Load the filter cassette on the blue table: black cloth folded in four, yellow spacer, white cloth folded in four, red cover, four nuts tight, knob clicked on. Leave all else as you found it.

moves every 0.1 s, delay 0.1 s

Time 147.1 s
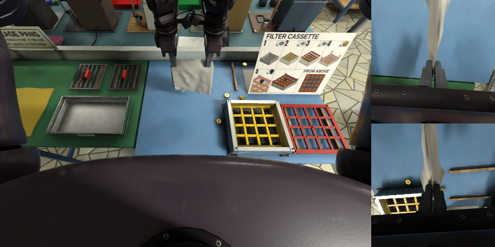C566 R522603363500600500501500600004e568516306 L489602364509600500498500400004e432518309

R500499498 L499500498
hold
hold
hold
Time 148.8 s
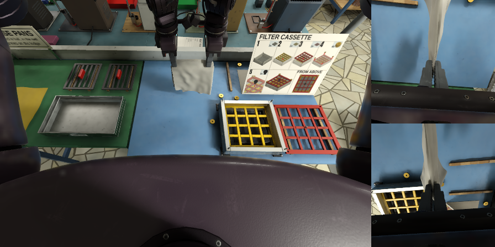C566 R523603363501600500501500600004e568516305 L489603364509600500498500400004e432518309

B501447500
B501443501
B501441501
B502440500
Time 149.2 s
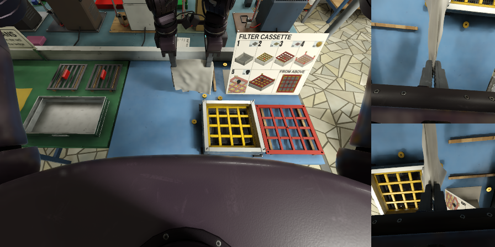C566 R522603363500600500501500600004e565516305 L489603364509600500498500400004e429518309

B502440500
B501442500
B501445500
B501450500
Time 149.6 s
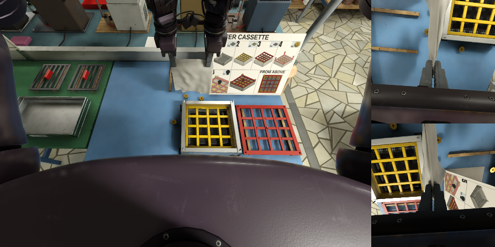C566 R522603363500600500501500600004e565516305 L488603364508600500498500400004e428518309

B501457501
B501464501
B501472500
B500481500
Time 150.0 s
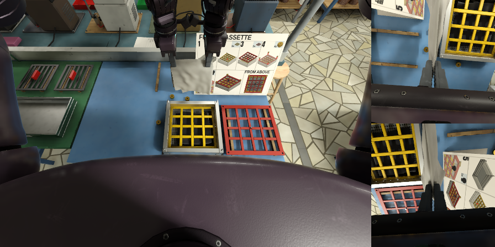C566 R521603363500600500501500600004e565516306 L488603364508600500498500400004e429518309

B500491500
hold
hold
hold
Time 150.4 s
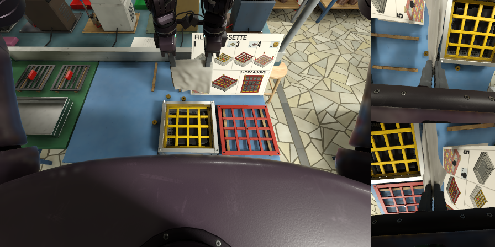C566 R521603363500600500501500600004e567516306 L488603364508600500498500400004e431518309

hold
hold
hold
hold
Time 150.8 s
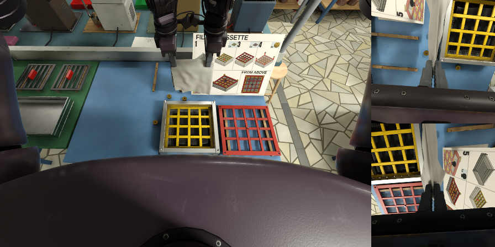C566 R522603363500600500501500600004e568516306 L488603364509600500498500400004e432518309

R499499498
hold
hold
hold
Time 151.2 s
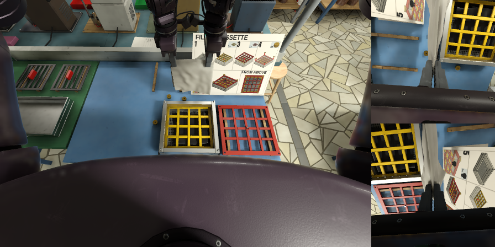C566 R522603363500600500501500600004e569516306 L489603364509600500498500400004e432518309

hold
hold
hold
hold
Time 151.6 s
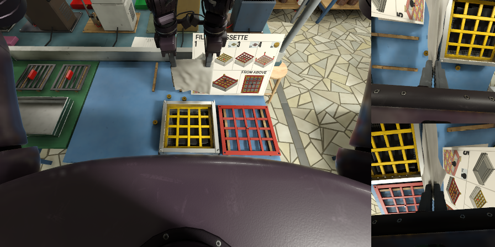C566 R522603363500600500501500600004e568516306 L488603364509600500498500400004e432518309

hold
hold
hold
hold
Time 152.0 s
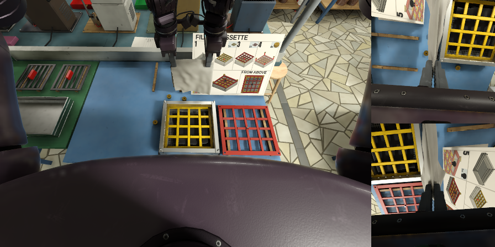C566 R522603363500600500501500600004e568516306 L488603364509600500498500400004e432518309

hold
hold
hold
R501510498 L500510498
R501523498 L501522498
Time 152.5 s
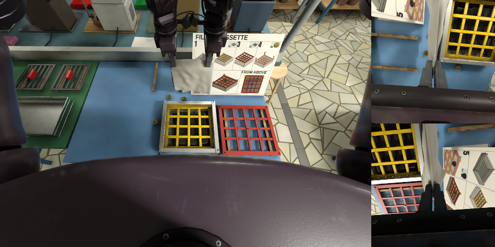C566 R522603363500600501501499600004e568516306 L489603364509600500498500400004e432518309

R501535497 L502534497
R502541494500501500500 L502540494500501500500
R502538482 L502537482
R500529469 L501529470
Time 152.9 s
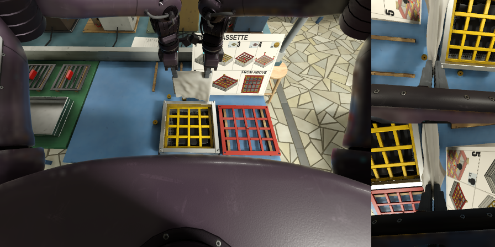C566 R523619361501600500502500600004e570523308 L489619362508600500498500400004e432525311

R499521461e516507498 L500521461e484508499
R499517457e515505497 L499518457e485506498
R499517458e513507498 L499518458e487508499
R500520460e511510499 L499519460e490510500
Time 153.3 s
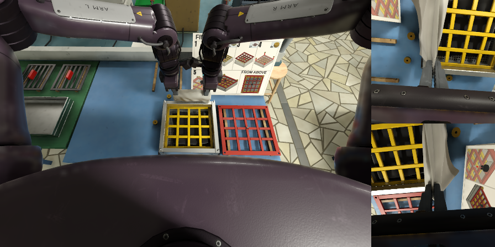C566 R522629345500600501502499600004e578527308 L489629346509600500498500400004e424529312

R500522462e509511500 L499521462e491511500
R500523463e506513501 L499524463e494513501
R499524463e504514502 L499525463
R499525463e501515503 L500525463
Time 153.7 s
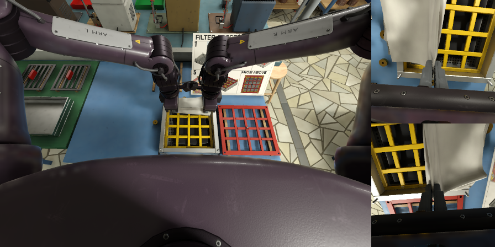C566 R522639329500600500502500600004e582531307 L489639330508600500498500400004e420534311

R500525466e500516503 L500524466
R499523470e499516503 L499523469
R500521474e497515503 L500521474
R499518477 L500518477
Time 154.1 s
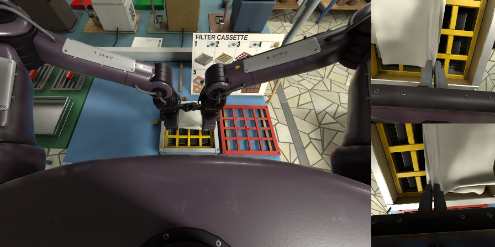C566 R522650315500600500502500600004e582538309 L488649316509600500498500400004e419540312

R500516480 L499516480
R500513483500500500522 L499513483500500500522
R500506490 L500506490
R500500496 L500500496
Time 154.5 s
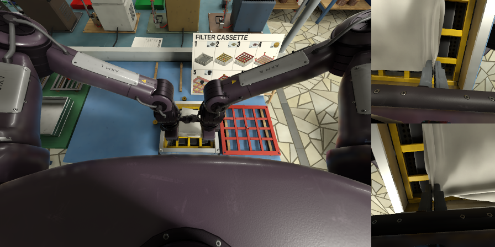C566 R521656307500600500502500600004e581543310 L488656308508600500498500400004e420546313

R500497499 L500498499
R500495499 L500496499
R500486496 L499486496
R500476494 L499475494
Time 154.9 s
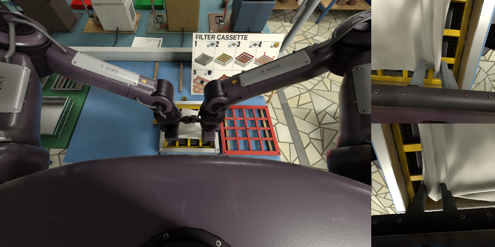C566 R522655307500600500502500600026e582543309 L488654308508600500498500400026e420546313

R501466500e508477494 L499466500e493477496
R504460511e511472491 L496460511500500501500
R510458524e518472487 L489458525500500504500
R515460532e519476485 L484460532500500506500
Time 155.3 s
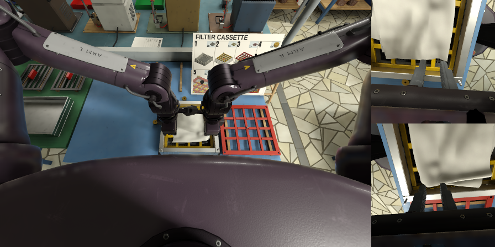C566 R523639310500600500502500600026e585534307 L487639311507600500498500400026e417536311

R515468529e516481487 L486468529500500506500
R511478520 L490478520500500504500
R505488509500500500500 L494488509500500502500
L497496502
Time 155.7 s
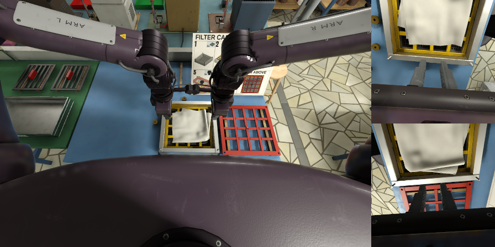C566 R528627321500600500502500600026e592526301 L481627322500600500498500400026e415527308

hold
hold
hold
hold
R499500499
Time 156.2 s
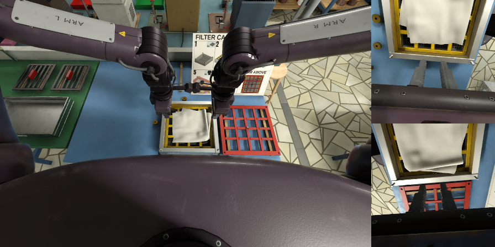C566 R529627321500600500502500600026e592525300 L481627322500600500498500400026e415526308

hold
hold
hold
R511499499500500500510 L490499499
R525500499 L478499499
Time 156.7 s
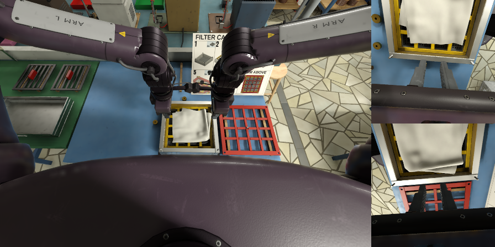C566 R529627321500600500502500600026e592525301 L481627322500600500497500400026e415526308

R539500499 L466498499
R548501498e535502472 L457497499
R554505498 L453497499
R555510498 L455497499e468500475
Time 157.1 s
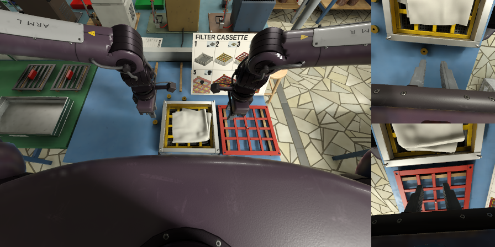C566 R547627321500600500502500600036e604526291 L465626322500600500498500400026e403526301

R553516499e532522469 L465498499
R552522499e527528471 L477499500
R551527499e522529472 L489500500
R547530499e517528475
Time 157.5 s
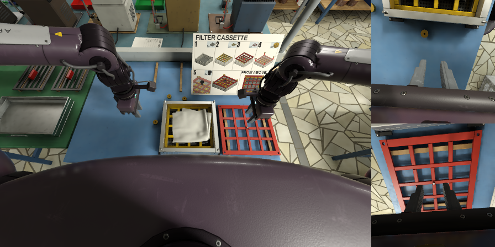C566 R570636321499600500502500600036e619535277 L451626323500600500498500400026e391527292

R536532498e509523486
R523533498e503518496 L499499498
R510530499e499514504
R502523499 L498500499
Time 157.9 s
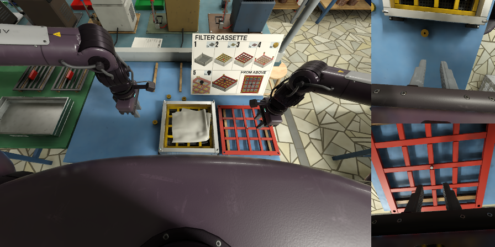C566 R584651320500600499502501600036e624545269 L451626323500600500498500400026e390527292

R498511500
hold
hold
hold
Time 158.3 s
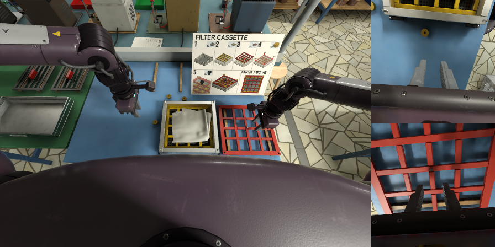C566 R584655320500600500502500600036e624548270 L451626323500600500498500400026e390527291

hold
hold
L499499500
R498498499
L499499499
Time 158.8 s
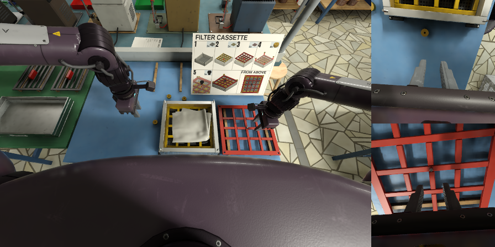C566 R584655320500600500502500600036e624548270 L451625323500600500498500400026e390527292

R499499499
hold
R500501499
R499510499
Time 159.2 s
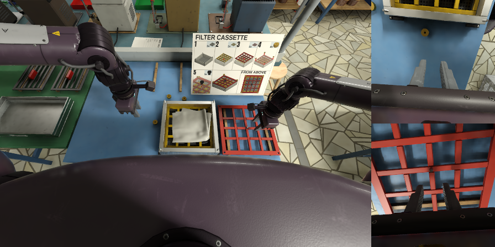C566 R584655320500600500502500600036e624548270 L451625323500600500498500400026e390527291

R498520498e496511507
R498524498e495513509 L499500499
R500521498e496511507
R500511499e497506505
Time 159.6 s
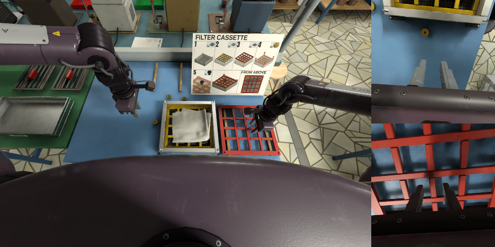C566 R584664320500600500502500600036e622551272 L451625323500600500498500400026e390527291

R499503499e498501504
hold
R499499498500500500464
hold
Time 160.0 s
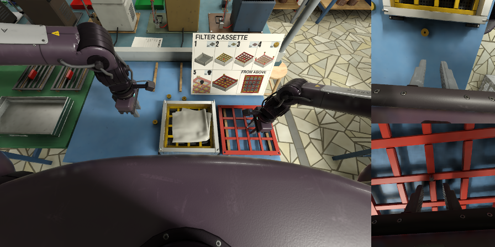C566 R584666320500600500502500600036e622552273 L451625323500600500498500400026e390527291

hold
hold
R500499499
hold
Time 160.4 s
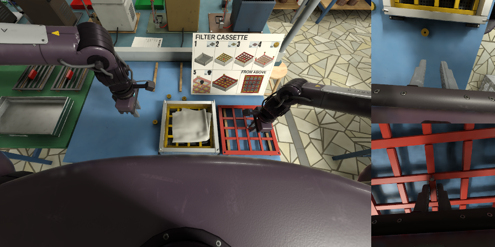C566 R584665320500600500502500600012e622552273 L451625323500600500498500400026e390527291

hold
hold
R500485499
R500470499
R498452501
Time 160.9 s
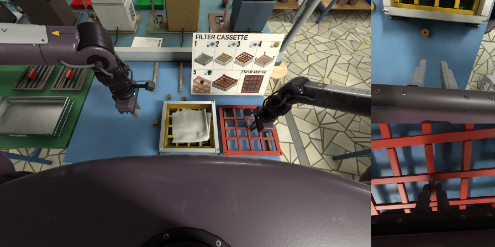C566 R584662319500600500502500600012e622551272 L451625323500600500498500400026e390527291

R494442499
R474453500
R453474500e487491528
R440490501e477493543
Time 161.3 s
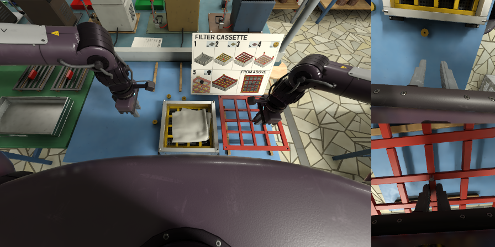C566 R577643320500600500503500600012e624547269 L450625323500600500498500400026e390527292

R435497502e472498546
R435500501e466502546
R436500499e459503545
R436500498e455504542
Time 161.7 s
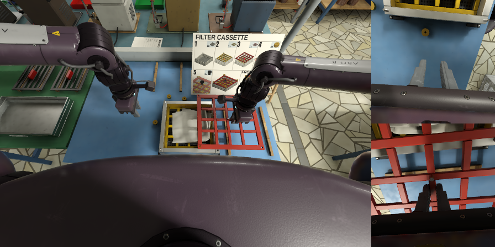C566 R550643321501600500503500600012e612545287 L451625323500600500498500400026e390527291

R436500499e451504538
R438500500
R442500500
R454499499e460500518
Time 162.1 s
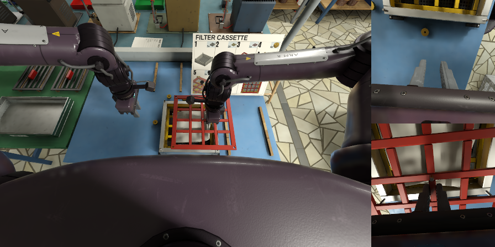C566 R522644321501600500503500600012e591548305 L451626323500600500498500400026e391527291

R469498499e469491511
R486498499e485492505
R497497499
R502497499
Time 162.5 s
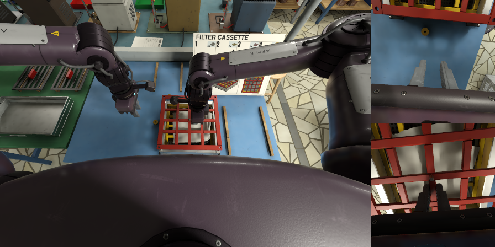C566 R511644321501600500502500600012e578546311 L451625323500600500498500400026e391527291

hold
hold
hold
hold
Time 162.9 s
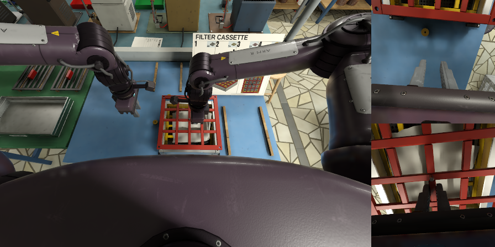C566 R511644321500600500502500600012e577546311 L451625323500600500498500400026e390527291

R502498499
hold
hold
hold
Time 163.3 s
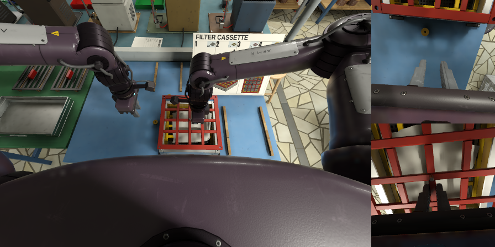C566 R511644322500600500502500600012e578546311 L451625323500600500498500400026e391527291

hold
R500503498
R499508498
R500510498
R500508498
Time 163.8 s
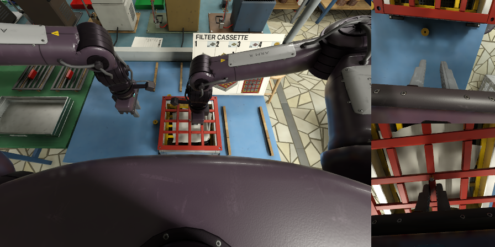C566 R511647321501600500502500600012e577548311 L451625323500600500498500400026e391527291

R501503498
hold
hold
hold
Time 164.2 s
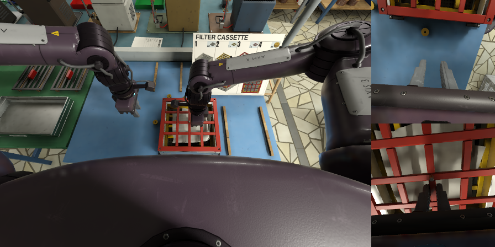C566 R511650321500600500502500600012e577549311 L451625323500600500498500400026e391527291

hold
R500507499
R500514499
R501510499
hold
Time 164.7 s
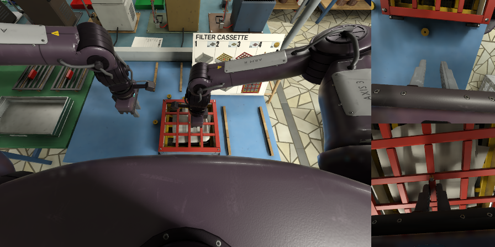C566 R511653321501600500502500600012e576552311 L451625323500600500498500400026e391527291

hold
R501501499500500500521
hold
hold
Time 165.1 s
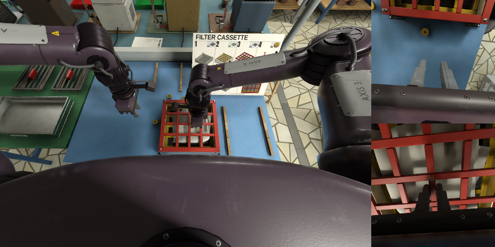C566 R511654322500600500502500600012e576552312 L451625323500600500498500400026e391527291

hold
hold
hold
R501497498
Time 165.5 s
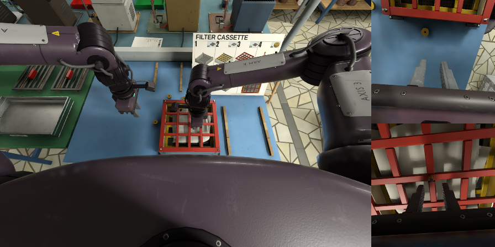C566 R511654321500600500502500600033e576552311 L451625323500600500498500400026e391527291

R501485498
R501472498501498500500 L501499499500500500518
R502464497501491500500e507476499 L502500499500499500500
R504464495500482500500e506474497 L502502500
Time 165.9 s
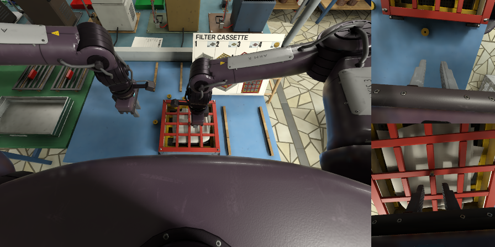C566 R511647321500600501499499600033e577549311 L451626323500600500498500400026e391527291

R507477493499469500500e506479497 L503505501500497500500
R510492489499458500500 L504506501500496500500
R510497489500453500500 L505505502501496500500
R510500488500452500500 L505507501500496500500
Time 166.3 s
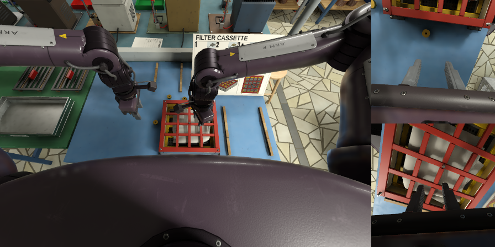C566 R514639318500600500450500587033e581540310 L452628324500600500502500400044e392528293

R510499489500452500500e505489496 L505506501500496500500
R509500489500452500500e503489497 L504506502500496500500
R509500489500453500500e503489497 L504506502500496500500
R509499489500453500500e503489497 L504507502500496500500
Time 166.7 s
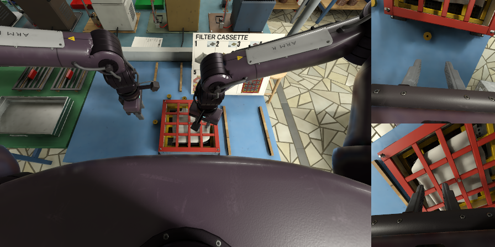C566 R518638313500600500405500531033e583536308 L454631325500600500509500400044e394530295

R510500488500452500500e504490496 L504507501500496500500
R510499489500452500500e504490496 L504506502501496500500
R510499489500453500500e504490496 L505506502501496500500
R510499489500452500500e504490496 L505507501500496500500
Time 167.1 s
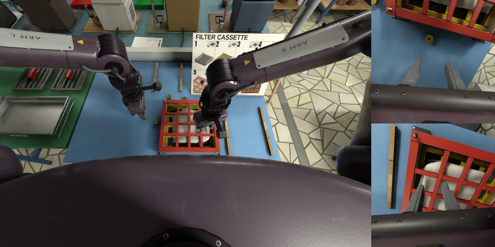C566 R522638309500600500408500460033e584531306 L455634326500600500515500401044e395531297

R509500489500452500500e503490496 L504507501500496500500
R509500489500453500500e503490496 L504506502500496500500
R509499489500453500500 L504506502500496500500
R510499489500452500500e510501496 L504506502500496500500
